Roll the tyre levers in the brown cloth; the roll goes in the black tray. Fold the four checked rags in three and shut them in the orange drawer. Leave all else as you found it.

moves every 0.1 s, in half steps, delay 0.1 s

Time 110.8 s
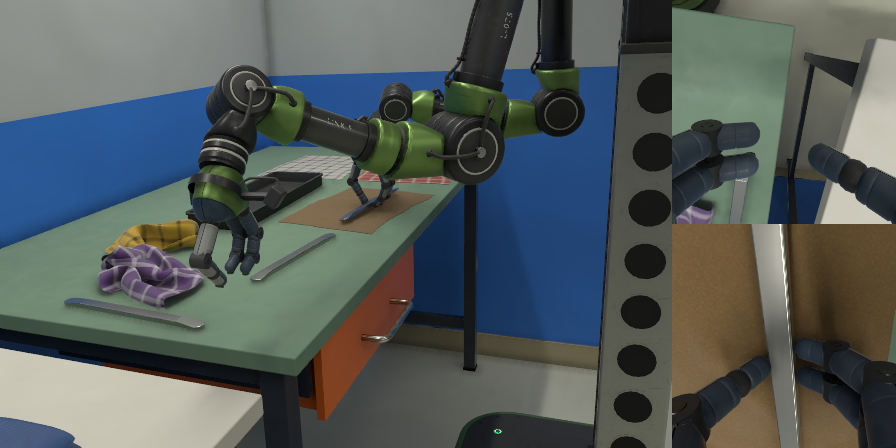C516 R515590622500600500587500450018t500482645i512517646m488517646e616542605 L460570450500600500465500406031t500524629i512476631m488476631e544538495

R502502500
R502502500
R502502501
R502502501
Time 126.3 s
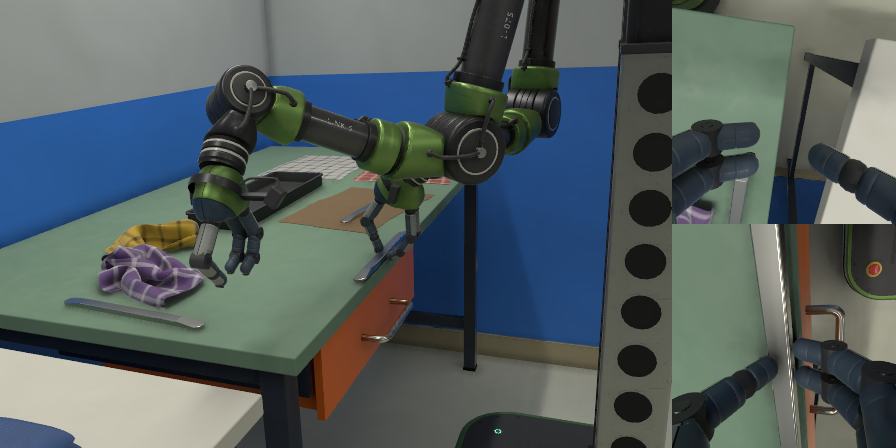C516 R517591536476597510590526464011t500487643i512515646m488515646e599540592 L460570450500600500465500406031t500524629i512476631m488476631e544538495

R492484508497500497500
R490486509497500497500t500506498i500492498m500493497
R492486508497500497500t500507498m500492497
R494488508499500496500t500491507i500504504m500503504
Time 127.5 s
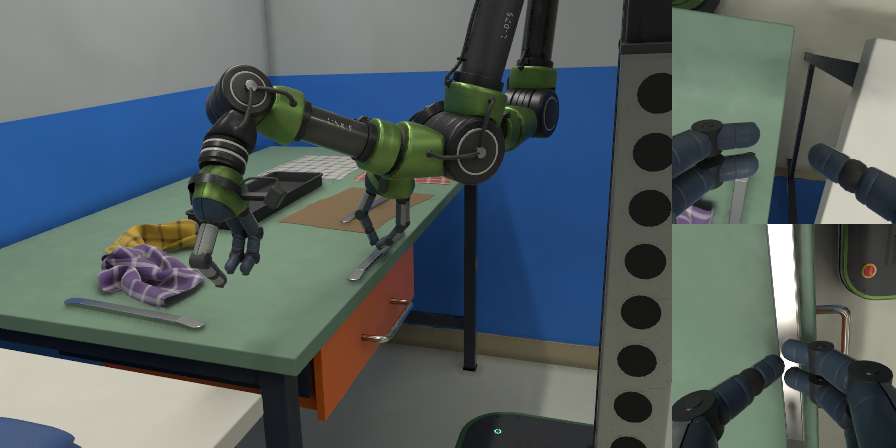C516 R514587538480598508590521463002t500490645i512509646m488508646e598540592 L460570450500600500465500406031t500524629i512476631m488476631e544538495

R500500500495502489500
R498498499494502485500m500504500
R498500499494502483500
R498500499492502483500
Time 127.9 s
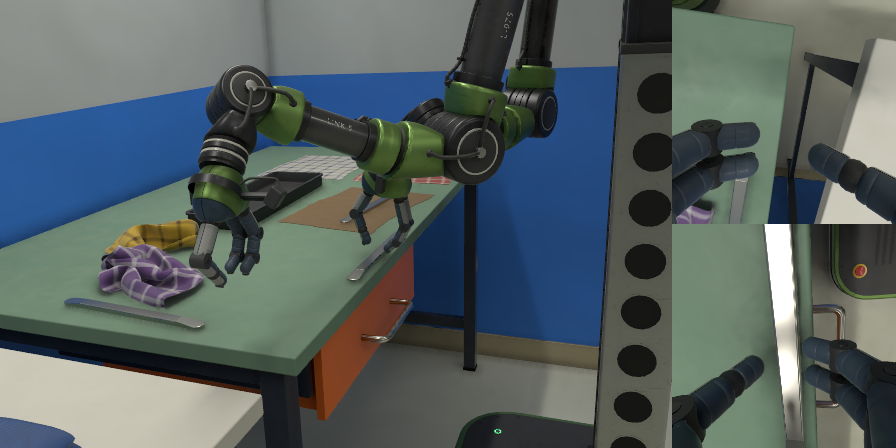C516 R514587537486599506591515462029t500476646i512522647m488523647e596540591 L460570450500600500465500406031t500524629i512476631m488476631e544538495

R500506500491502482500
R500508500492500483500
R500512500494500485500
R500512502
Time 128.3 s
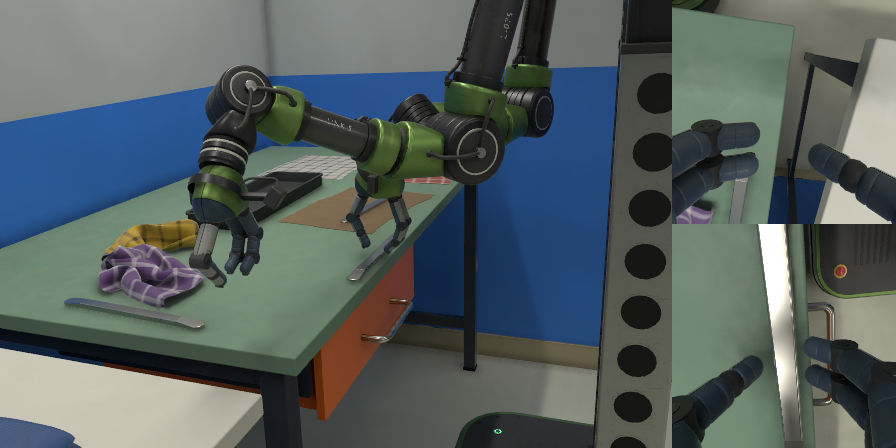C516 R514589537497600501592503461030t500476646i512523647m488523647e593539590 L460570450500600500465500406031t500524629i512476631m488476631e544538495

R502512501
R502510501
R502508501
hold
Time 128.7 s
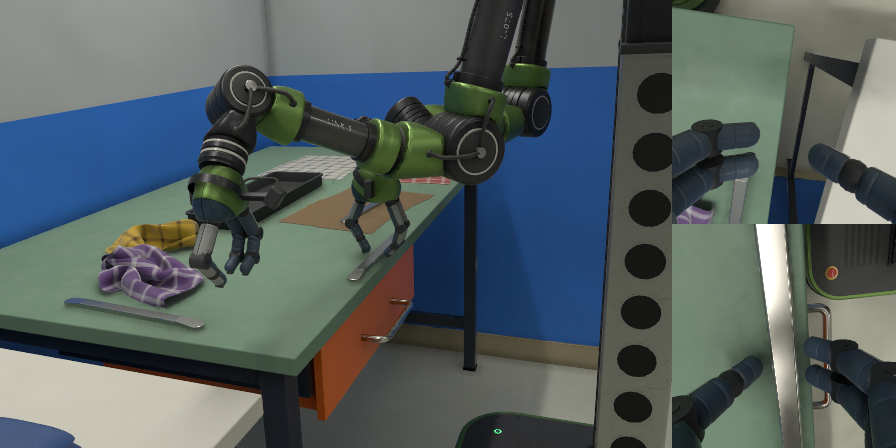C516 R514590537500600500592500461030t500476646i512523647m488523647e593539589 L460570450500600500465500406031t500524629i512476631m488476631e544538495

R502502501
hold
hold
Rt500502500i500498500m500498500
Rt500505500i500494500m500495500
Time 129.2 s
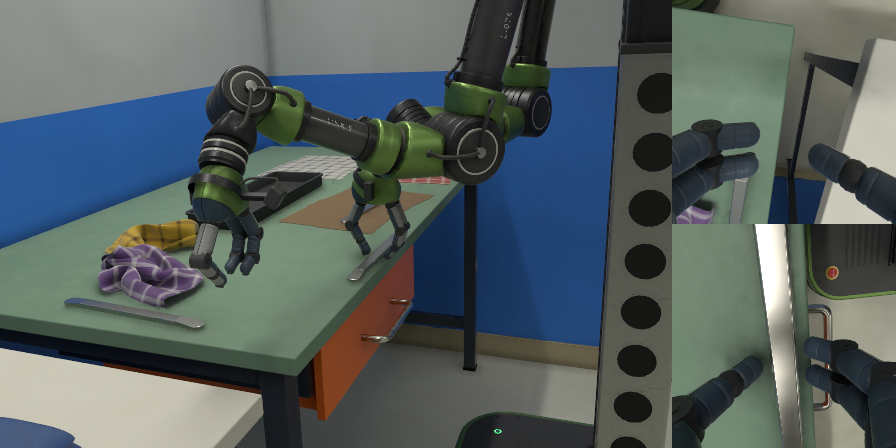C516 R514591537500600500592500461030t500476646i512523647m488523647e593539589 L460570450500600500465500406031t500524629i512476631m488476631e544538495

hold
Rt500505500i500499500m500500499
Rt500503500i500500499m500501499
Rt500503499i500495498m500497499
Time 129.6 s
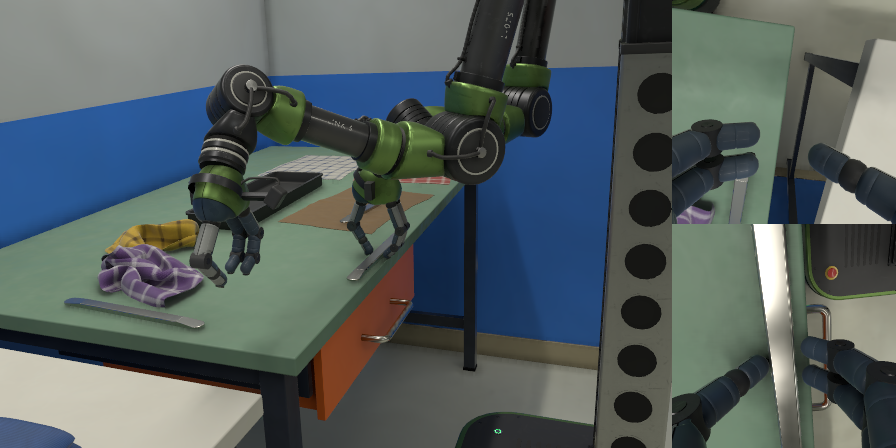C516 R514591537500600500592500461023t500480646i512521648m488521646e593539589 L460570450500600500465500406031t500524629i512476631m488476631e544538495

Rt500504498i500493498m500495499
hold
hold
hold
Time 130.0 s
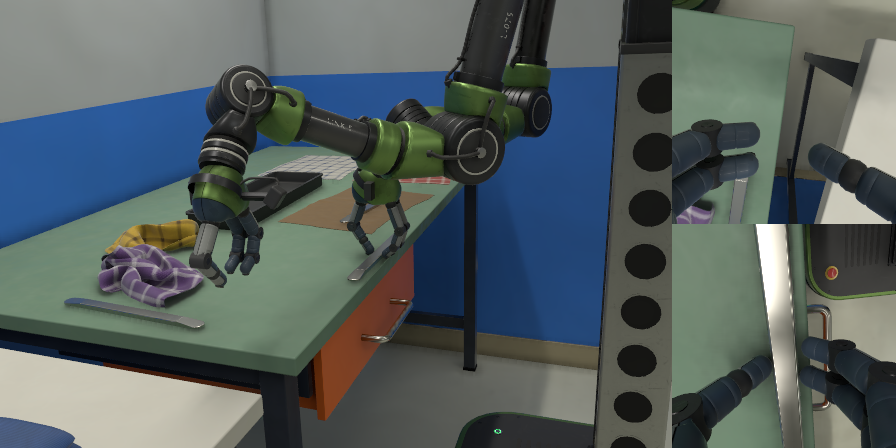C516 R514591537500600500592500461020t500483645i512521647m488518646e593539589 L460570450500600500465500406031t500524629i512476631m488476631e544538495

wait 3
R502500500
R504500499
R508500498
R510500498
R512500497500498500500
R514500497i500499500
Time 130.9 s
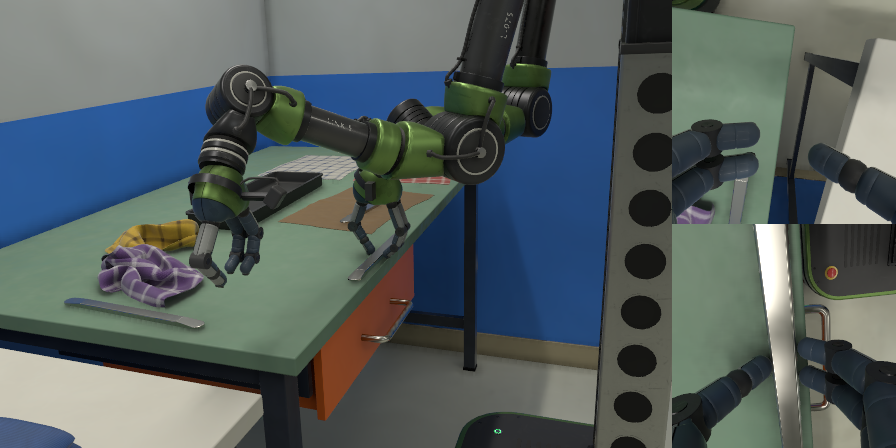C516 R514591537500600500592500461019t500482645i512518646m488518646e593539589 L460570450500600500465500406031t500524629i512476631m488476631e544538495

R516500496
R514500497
R512500497498498500500
R508500498
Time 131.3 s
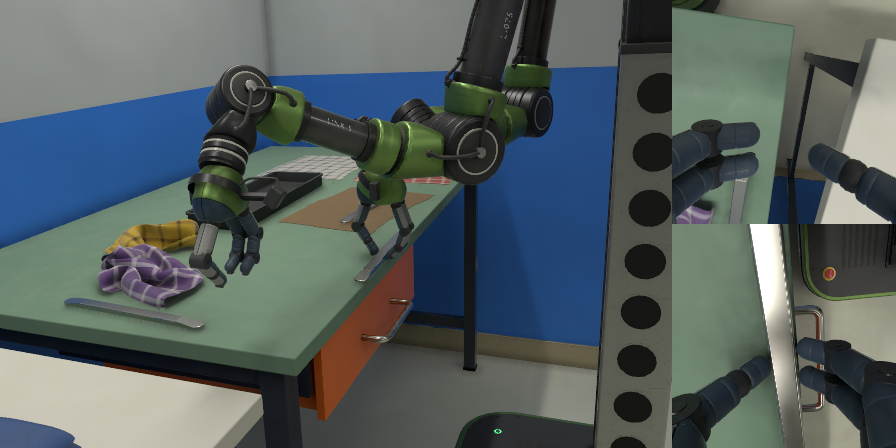C516 R516591536500600500592500461019t500482645i512518646m488518646e594539590 L460570450500600500465500406031t500524629i512476631m488476631e544538495

R506500499
R506500499500500500500
hold
hold
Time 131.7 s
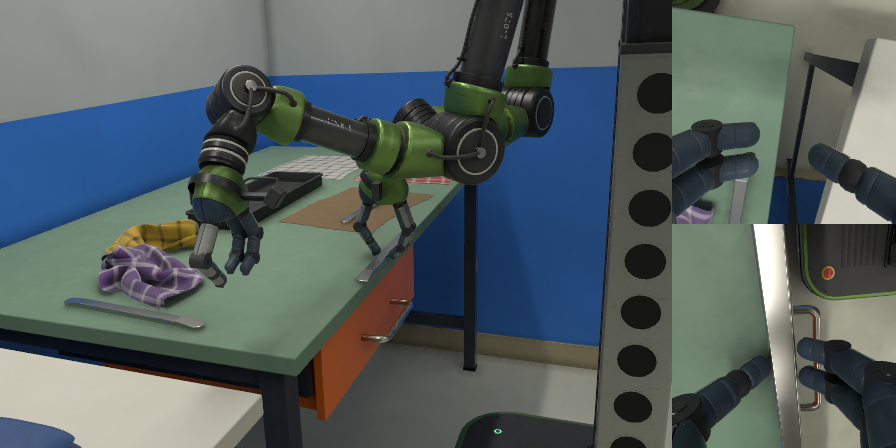C516 R517591536500600500593500462019t500482645i512518647m488518646e594539590 L460570450500600500465500406031t500524629i512476631m488476631e544538495

R502500501
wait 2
R502500501500500502500t500502500m500499500
R502500501501500504500t500499500i500499500m500499500
R502502501502500508500i500501500m500501500
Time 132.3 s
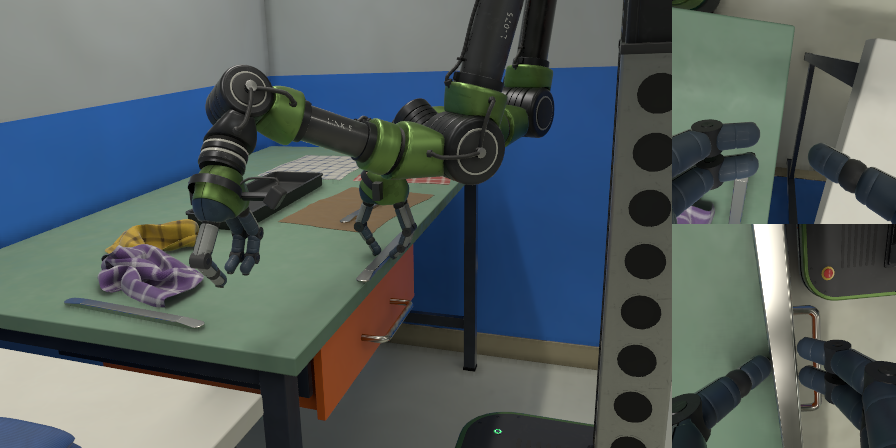C516 R517591536500600500593500462019t500482645i512518647m488518646e594539590 L460570450500600500465500406031t500524629i512476631m488476631e544538495

R504502501504500509500t500499500m500501500
R504504501505500513500i500501500
R504504499508500517500
R504504499509500518500
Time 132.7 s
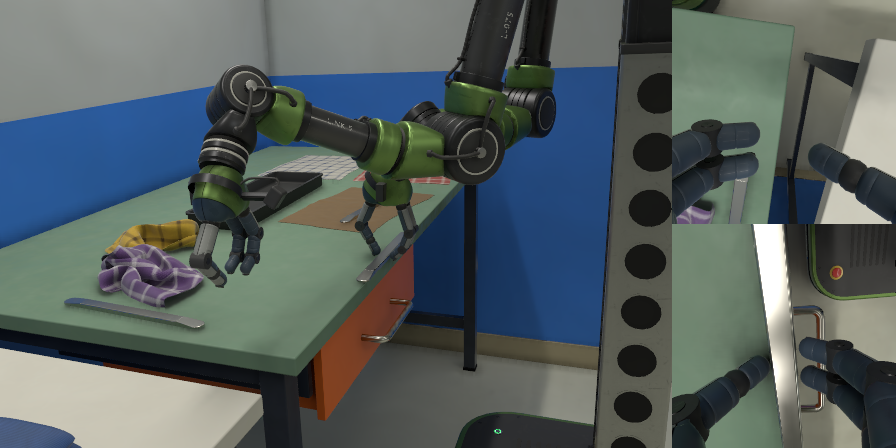C516 R517591536494600502592506462022t500481645i512520647m488519646e596539591 L460570450500600500465500406031t500524629i512476631m488476631e544538495

R504504499507500519500
R504504499507500519500
R504504501507500519500
R504502501507500519500
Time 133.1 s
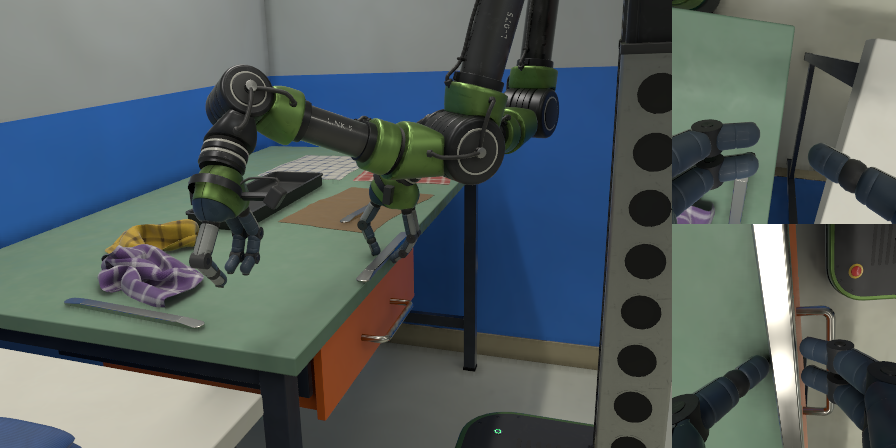C516 R517592535484598507591518463022t500480645i512520647m488520646e598540591 L460570450500600500465500406031t500524629i512476631m488476631e544538495

R504502501506500515500
R502502500505500511500m500499499
R502502500504500507500
Rt500500499
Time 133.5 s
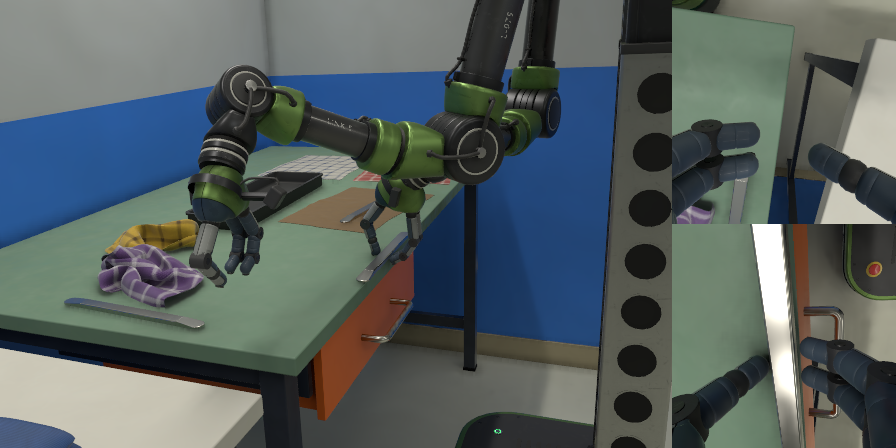C516 R517593536475596510589527463023t500480645i512520647m488520646e599540592 L460570450500600500465500406031t500524629i512476631m488476631e544538495

Rm500498500
hold
R502498501t500501500
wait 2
Rt500497501i500495500m500501501
hold
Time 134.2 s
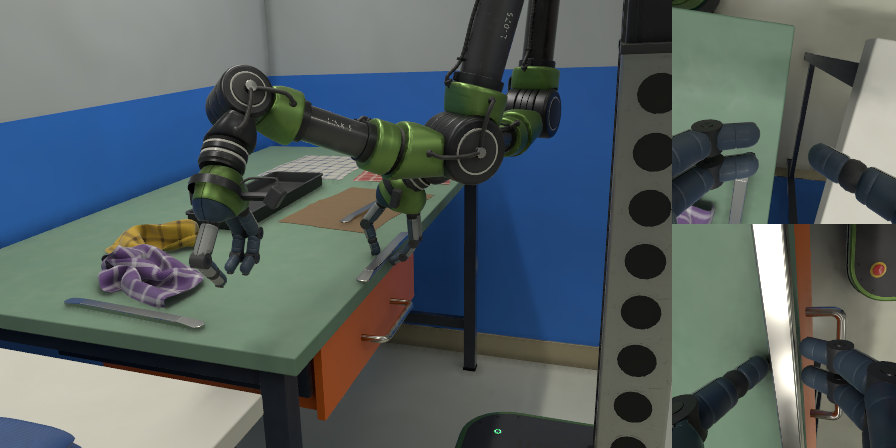C516 R517593536475596511589528464023t500479645i512519647m488520646e599540592 L460570450500600500465500406031t500524629i512476631m488476631e544538495

Rt500499500i500499499
Rt500509497i500494497m500493498
Rt500518494i500488495m500487496
Rt500522490i500483493m500483493
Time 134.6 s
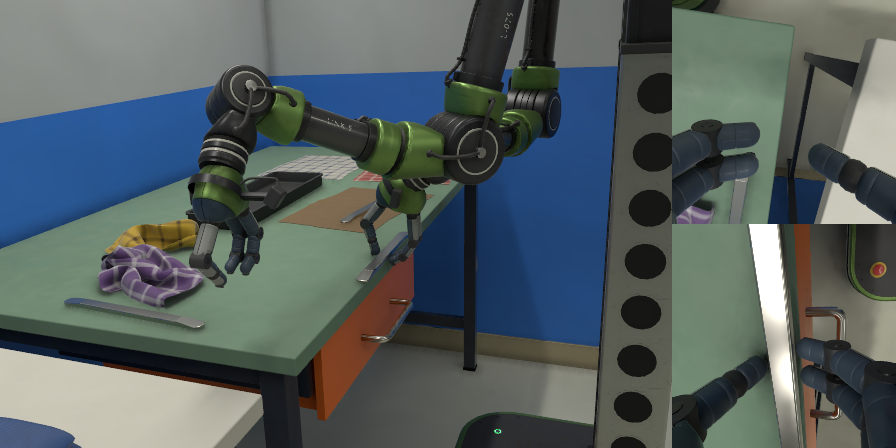C516 R517593536475596511589528464020t500480644i512517646m488518646e599540592 L460570450500600500465500406031t500524629i512476631m488476631e544538495

Rt500520491i500482493m500485494
Ri500482493m500484494
Rt500519492
Ri500482493
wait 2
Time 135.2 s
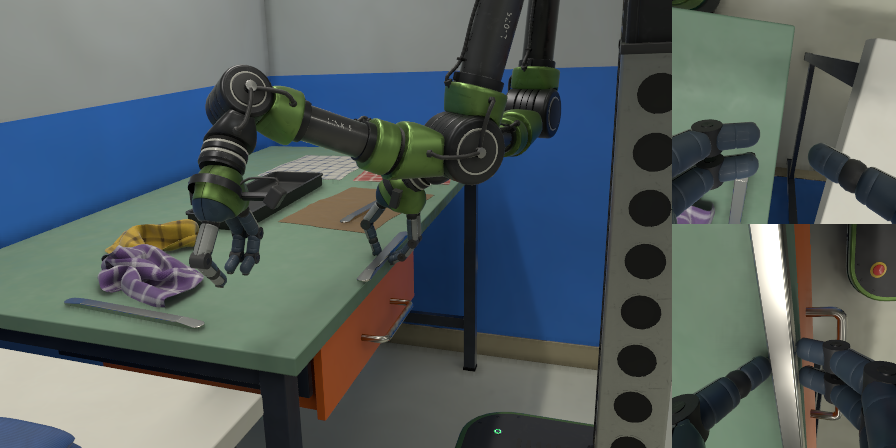C516 R517593536475596511589528464017t500482644i512517646m488517646e599540592 L460570450500600500465500406031t500524629i512476631m488476631e544538495

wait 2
R502496501
R502494501
R502492501
R500488502
R499484502
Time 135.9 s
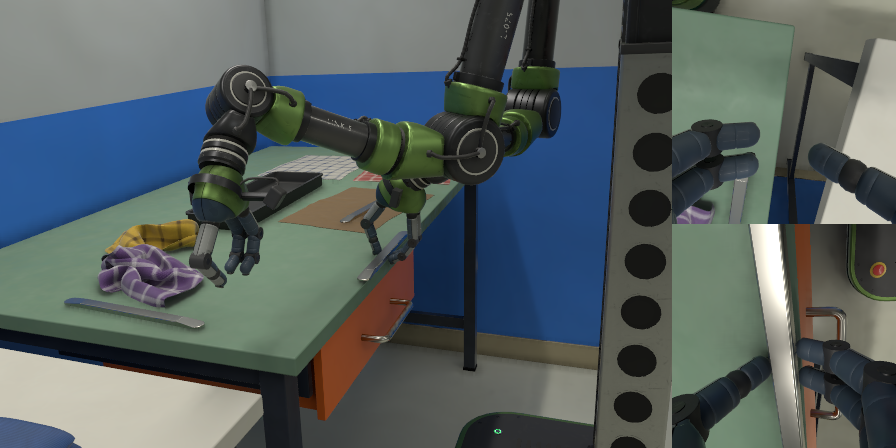C516 R517592536475596511589528464017t500482644i512517646m488517646e599540592 L460570450500600500465500406031t500524629i512476631m488476631e544538495

R497482505
R496482507498500499500
R494480508497500497500
R492482510497500495500
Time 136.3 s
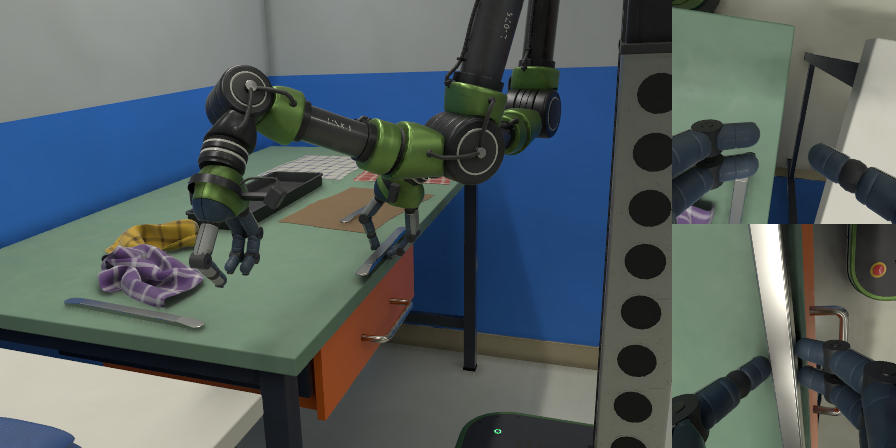C516 R516590536475596510589527464017t500482644i512517646m488517646e599540592 L460570450500600500465500406031t500524629i512476631m488476631e544538495

R490484511
R492486508499500496500
R494488508499500496500
R495490505
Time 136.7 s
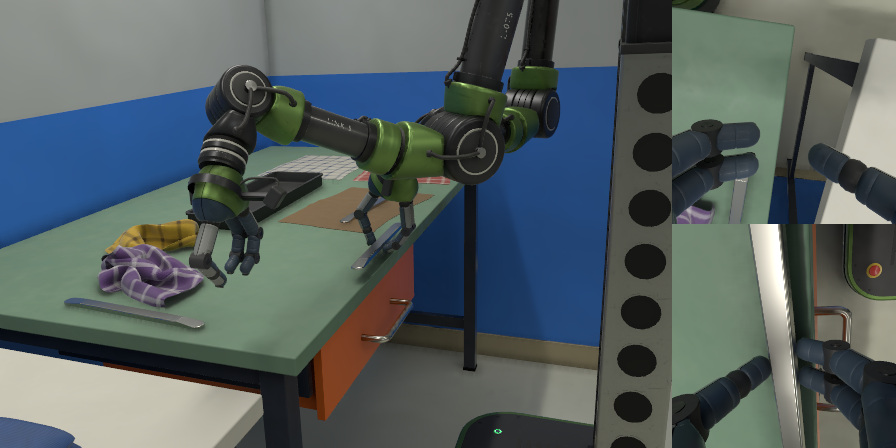C516 R515588538478597509590524463017t500482644i512517646m488517646e599540592 L460570450500600500465500406031t500524629i512476631m488476631e544538495

hold
R500494502
hold
hold
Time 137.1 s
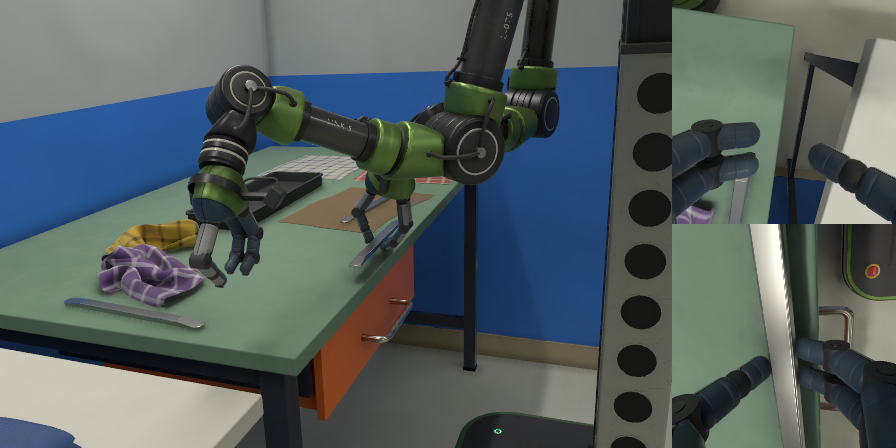C516 R514587538479597509590523463017t500482644i512517646m488517646e598540592 L460570450500600500465500406031t500524629i512476631m488476631e544538495

hold
R501496506500500498500
R501494514
R500490527498502499500
R499484539497502497500
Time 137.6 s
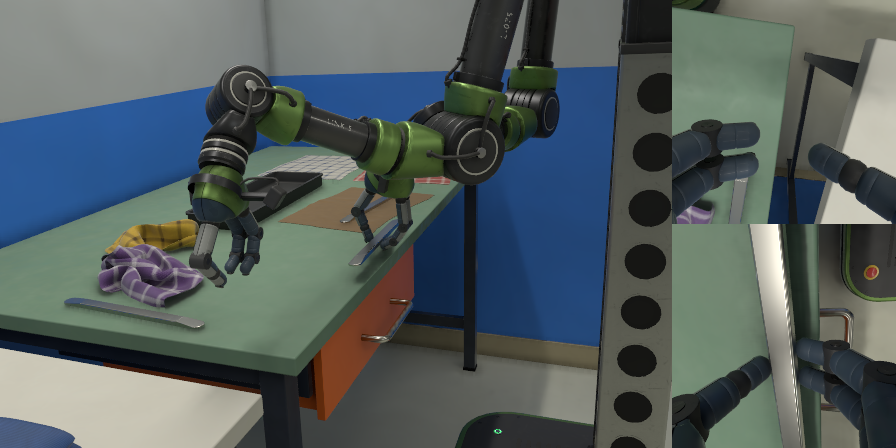C516 R514587539480598509590522463017t500482644i512517646m488517646e598540592 L460570450500600500465500406031t500524629i512476631m488476631e544538495

R497480556497504497500
R498476568497504495500
R501478578497506495500
R502480584497506495500
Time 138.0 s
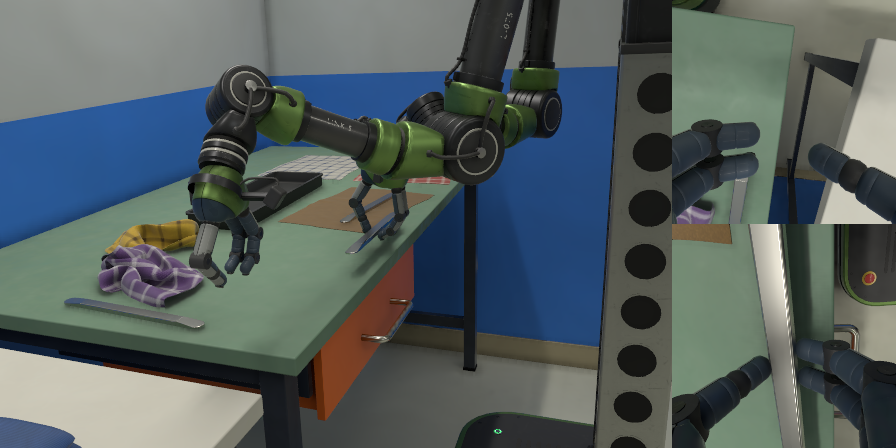C516 R513584548482598507590519461017t500482644i512517646m488517646e601541597 L460570450500600500465500406031t500524629i512476631m488476631e544538495

R507486587
R511490588499504496500
R513494587500504498500
R515496587500504498500
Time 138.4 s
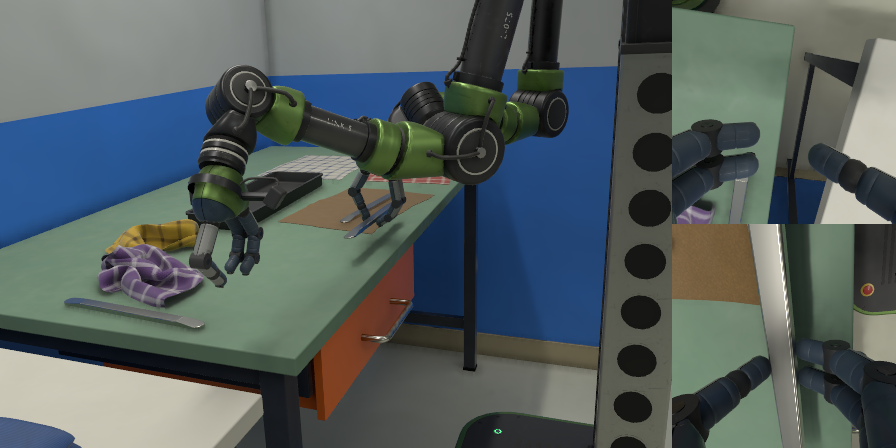C516 R514582562485599506589516458017t500482644i512517646m488517646e606542602 L460570450500600500465500406031t500524629i512476631m488476631e544538495

R515498587500506498500
R515498587
R515498585498506499500
R515498587
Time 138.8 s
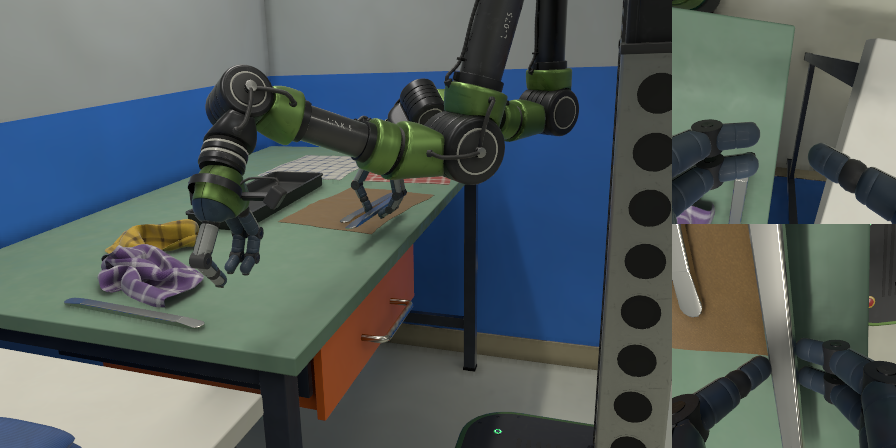C516 R516582578487599506588514455017t500482644i512517646m488517646e614542608 L460570450500600500465500406031t500524629i512476631m488476631e544538495

R515498587498504499500
R515498587500504498500
R515498587500506498500
R515498585500506498500
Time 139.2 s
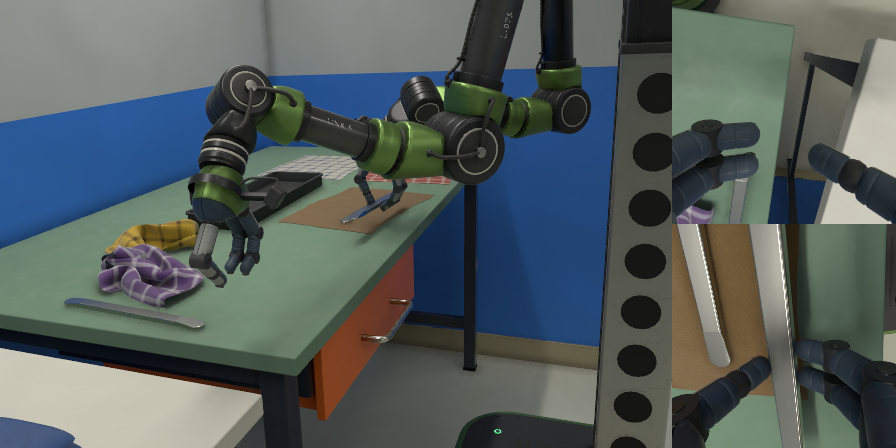C516 R518582590488599504588513453017t500482644i512517646m488517646e620541610 L460570450500600500465500406031t500524629i512476631m488476631e544538495

R515498587500506498500
R513500587500504498500
R515504585500504498500
R512506582
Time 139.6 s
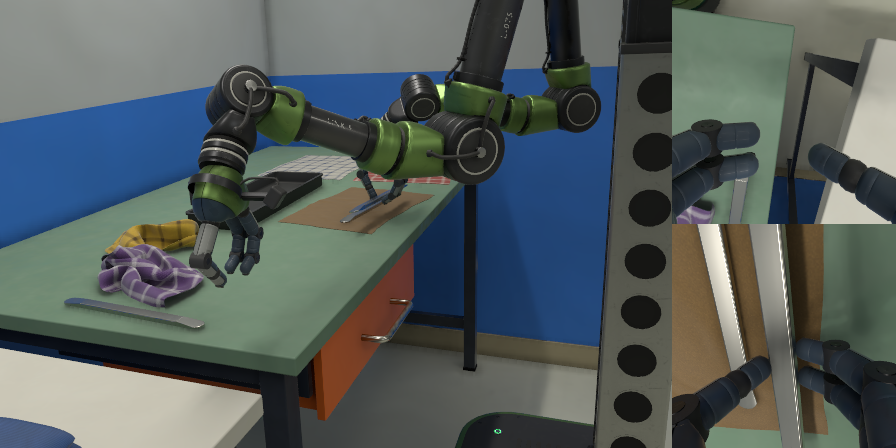C516 R520583606490599504586511450017t500482644i512517646m488517646e626540608 L460570450500600500465500406031t500524629i512476631m488476631e544538495

R509510572
R507512560
R505510544
R503506530
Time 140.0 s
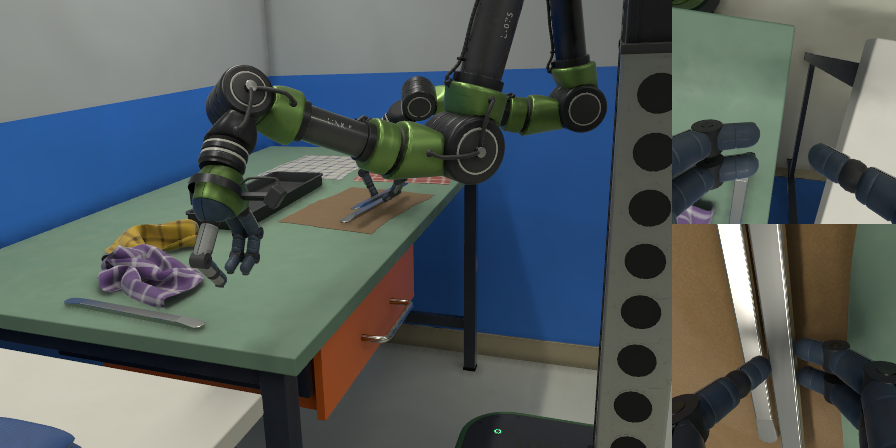C516 R521585616490599504586511450017t500482644i512517646m488517646e628540606 L460570450500600500465500406031t500524629i512476631m488476631e544538495

hold
hold
hold
R502498501
hold
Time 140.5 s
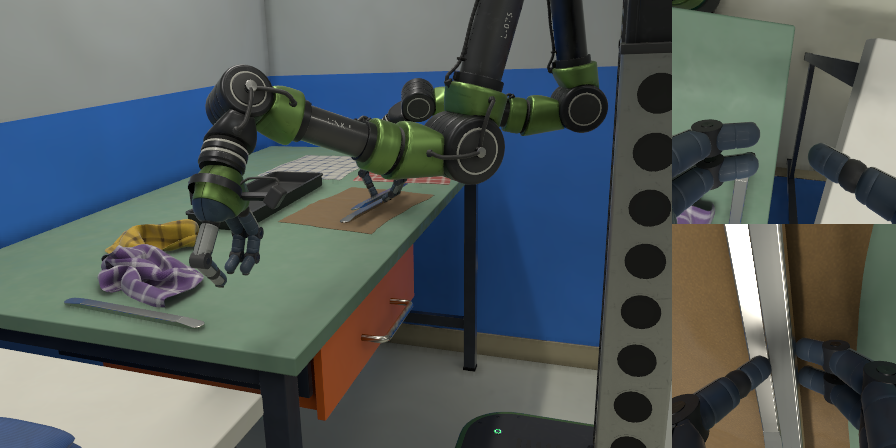C516 R521586618490599504586511450017t500482644i512517646m488517646e628540605 L460570450500600500465500406031t500524629i512476631m488476631e544538495

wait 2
R500498502
R497500505500500502500
R492500508
R488502511501500504500
R484502512501500506500
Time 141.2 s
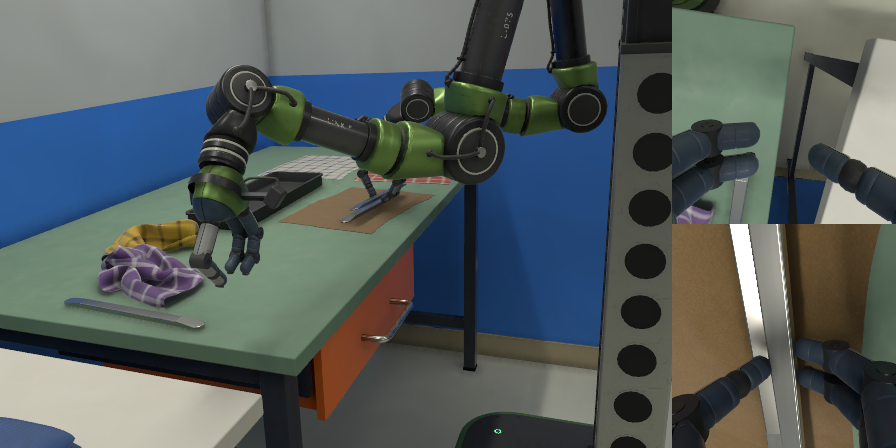C516 R520586619489599504586512450017t500482644i512517646m488517646e628540605 L460570450500600500465500406031t500524629i512476631m488476631e544538495

R484506512504500507500
R484506512504500507500
R488508509
R493510506501500504500
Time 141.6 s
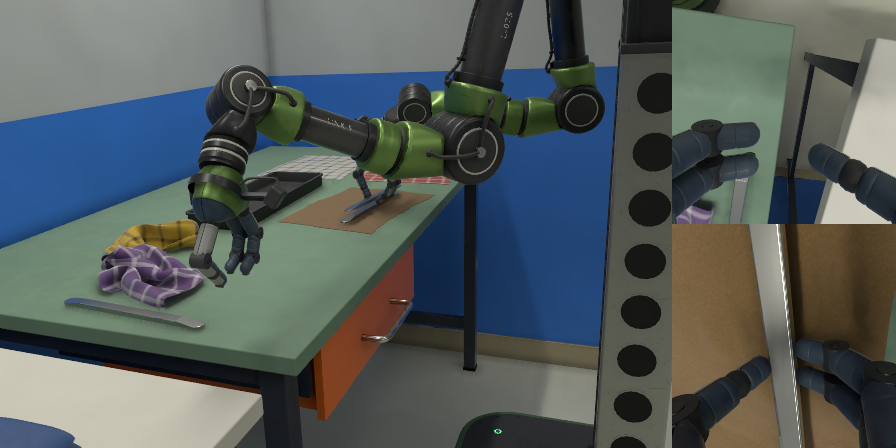C516 R517588621486599506585516450017t500482644i512517646m488517646e626540605 L460570450500600500465500406031t500524629i512476631m488476631e544538495

R497508503501500504500
R499506502
hold
hold
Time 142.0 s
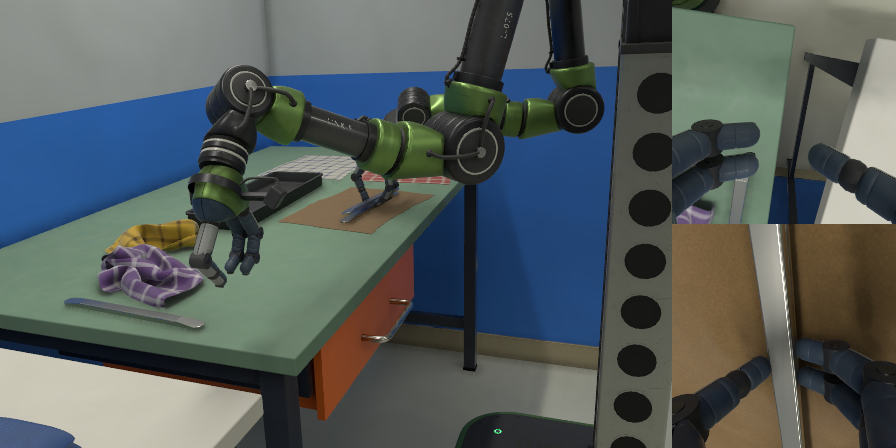C516 R516589622484599506585517450017t500482644i512517646m488517646e626540605 L460570450500600500465500406031t500524629i512476631m488476631e544538495

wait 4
R502500501
hold
hold
R502500500
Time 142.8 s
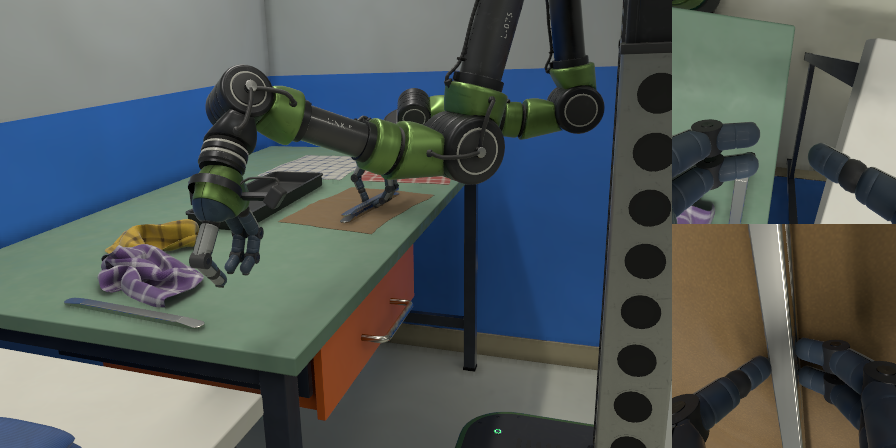C516 R516590622484599507585517450017t500482644i512516646m488517646e626540605 L460570450500600500465500406031t500524629i512476631m488476631e544538495

hold
R502502500
hold
R502502501
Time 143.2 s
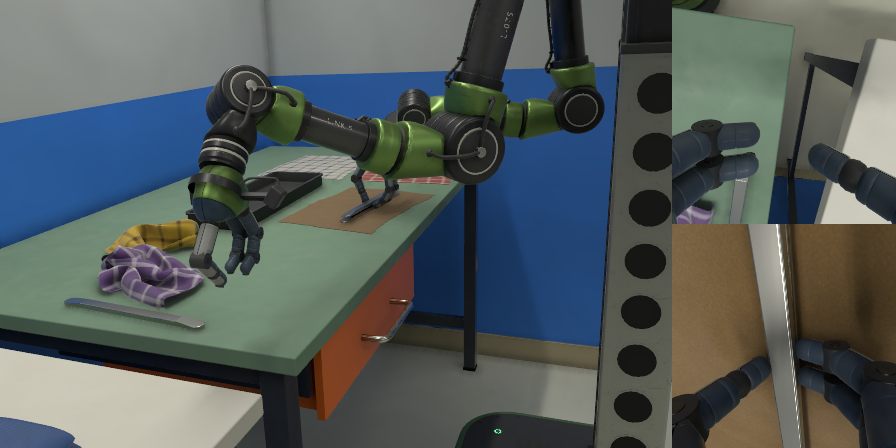C516 R516590622484599507585517450017t500482644i512516646m488517646e626540605 L460570450500600500465500406031t500524629i512476631m488476631e544538495

R502498501
hold
hold
hold
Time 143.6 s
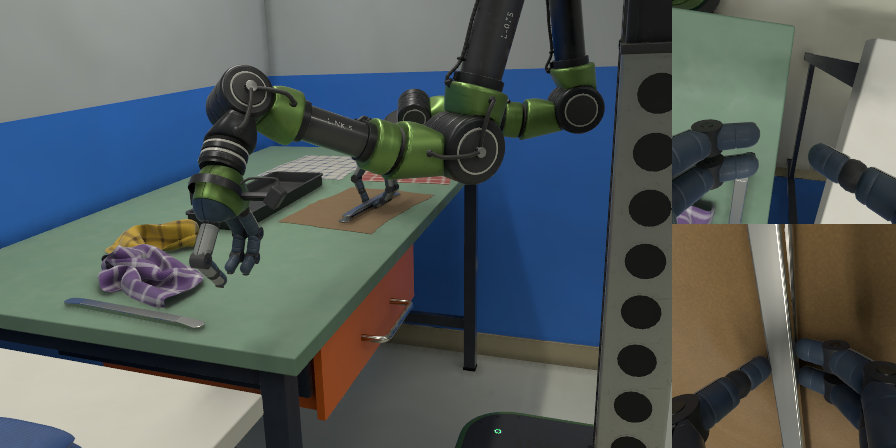C516 R516590622484599507585517450017t500482644i512516646m488517646e626540605 L460570450500600500465500406031t500524629i512476631m488476631e544538495

hold
Rt500518493i500482493
Rt500514495i500486495m500487495
R502500501t500505499i500495499m500496499
R502502501t500499500i500501500m500501500
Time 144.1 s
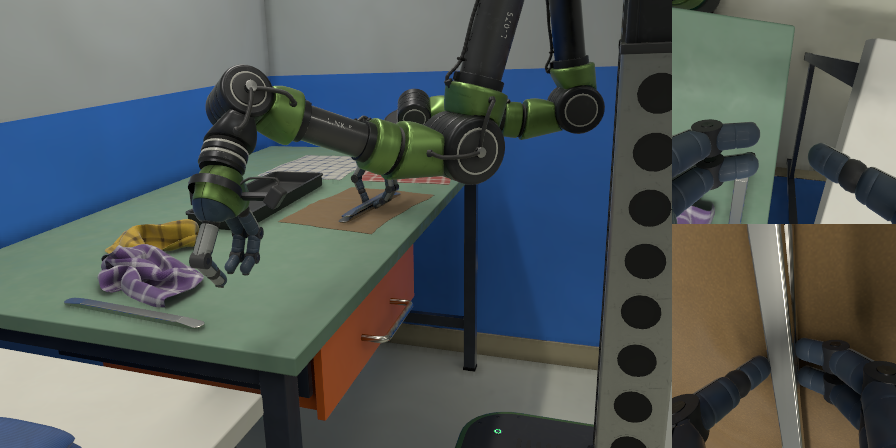C516 R516590622484599507585517450018t500482644i512516646m488517646e626540605 L460570450500600500465500406031t500524629i512476631m488476631e544538495

Rt500499499i500502500m500502500
Rt500498499i500503500m500503500
Rt500497500i500503500m500503500
Rt500497500i500502500m500503500
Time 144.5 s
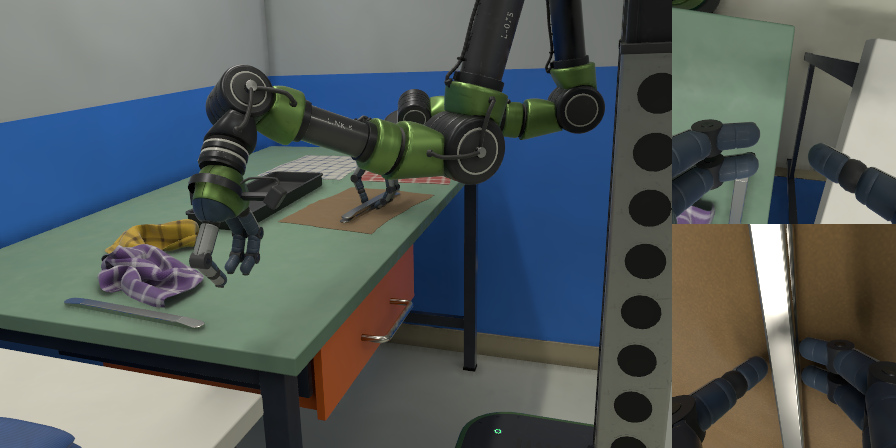C516 R516590622484598507585517450024t500479644i512520646m488520646e626540605 L460570450500600500465500406031t500524629i512476631m488476631e544538495

Rt500499500i500502500m500502500
Ri500502500
Rt500499501i500503500m500501500
Rt500498501m500502500
Rt500498501
Rt500498501i500502501
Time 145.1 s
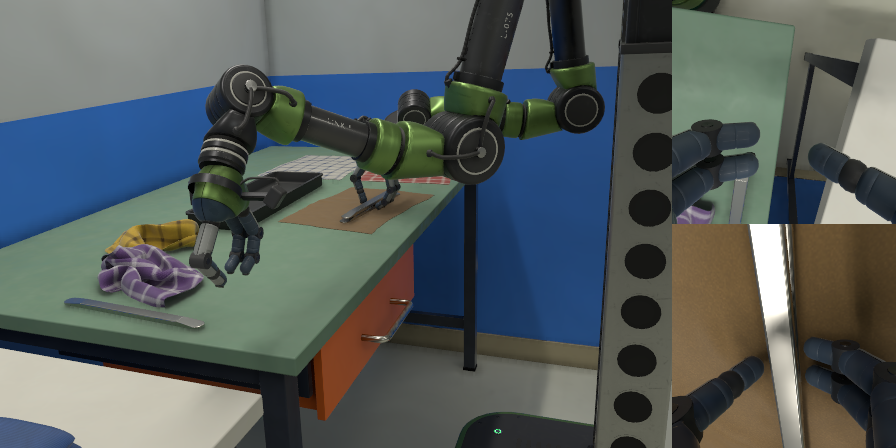C516 R516590622484598507585517450030t500476645i512523646m488524646e626540605 L460570450500600500465500406031t500524629i512476631m488476631e544538495

R502498500i500502501
R502494500
R502488500i500503501
R502478500
R503468503i500501500
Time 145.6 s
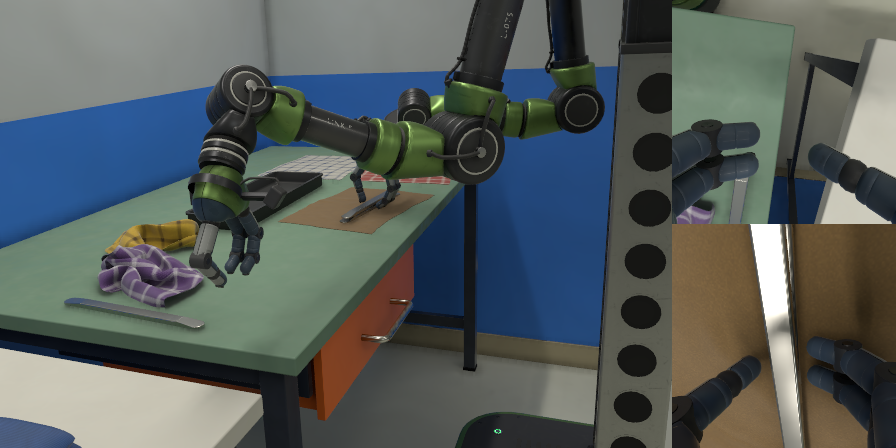C516 R516589622484599507585517450034t500474646i512526647m488524646e626540605 L460570450500600500465500406031t500524629i512476631m488476631e544538495

R504460507i500499500
R510458514497502497500
R518462524496502493500
R525468533495504489500
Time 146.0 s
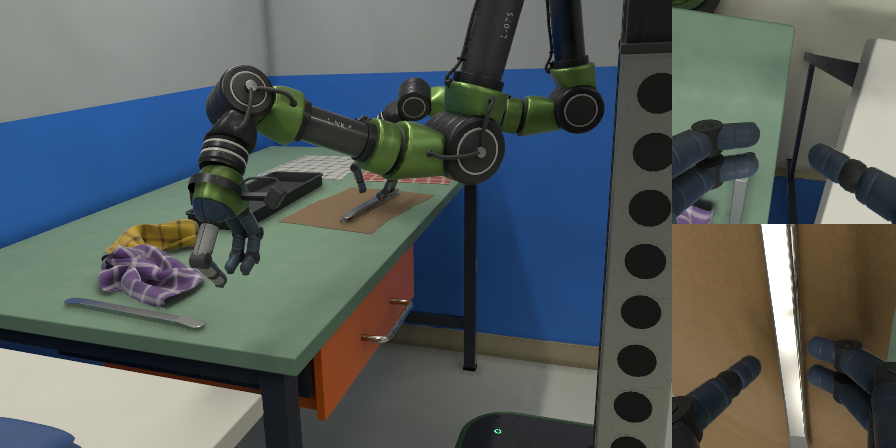C516 R517583623485599506585516450033t500474646i512525647m488524646e626540605 L460570450500600500465500406031t500524629i512476631m488476631e544538495

R526474537495504489500
R526478537495504489500
R523480534495504489500
R519484526
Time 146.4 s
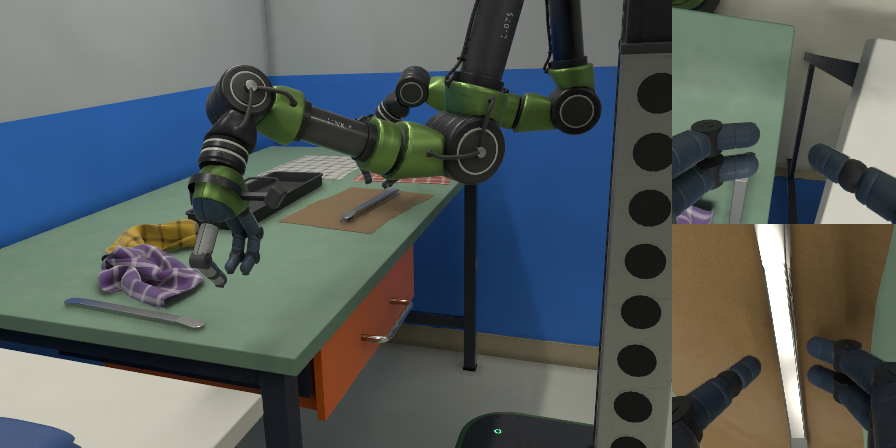C516 R521579630492600503585509447033t500474646i512525647m488524646e624541603 L460570450500600500465500406031t500524629i512476631m488476631e544538495

R515488519497502495500
hold
hold
R503498503500500498500
